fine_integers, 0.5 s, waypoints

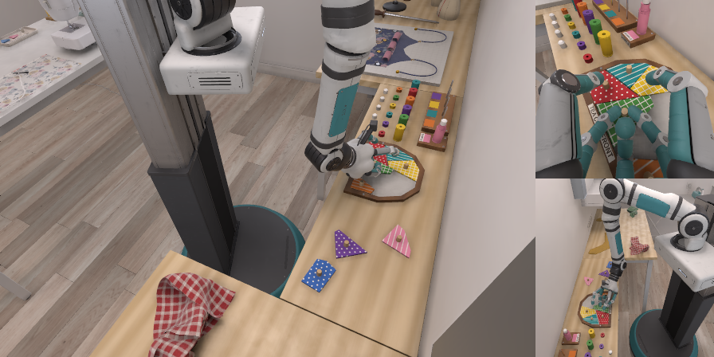R 484 -52 32, 61 52 -60, 1 -76 -65, 45, tips 0 -59 146, 57 -18 147, 7 10 147, 13 -17 93, -12 -4 147. Base. Camera 298 -751 714, -12 67 -73, 99 10 -8
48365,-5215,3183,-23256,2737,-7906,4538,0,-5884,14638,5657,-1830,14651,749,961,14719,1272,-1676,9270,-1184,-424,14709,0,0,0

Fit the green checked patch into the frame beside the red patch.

48391,-4874,3121,-23258,2739,-7909,3028,0,-5897,14638,5588,-1877,14673,257,504,14371,1272,-1671,9261,-621,-40,14363,-19,-5,1
